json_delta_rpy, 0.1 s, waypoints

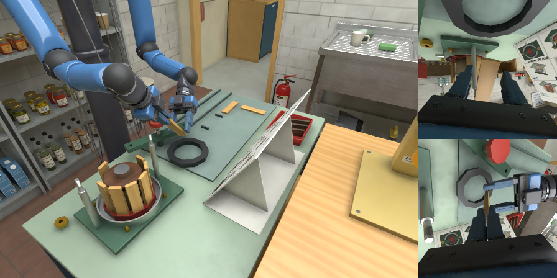R 550 56 1007, -19 55 -81, -63 57 53, 9. L 528 113 934, 62 -58 -53, 76 61 23, 55. Base. Camera 1174 -204 1420, -66 45 -60, 57 82 -1

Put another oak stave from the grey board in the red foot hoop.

{"right": {"position": {"x": -1.1, "y": -1.6, "z": 0.0}, "rotation": {"roll": 0.0, "pitch": -0.2, "yaw": -0.8}, "grip": 0.07}, "left": {"position": {"x": -18.9, "y": 25.4, "z": 10.0}, "grip": 0.61}, "base": {"forward": 0.1, "left": -0.3, "turn_left": 0.0}}
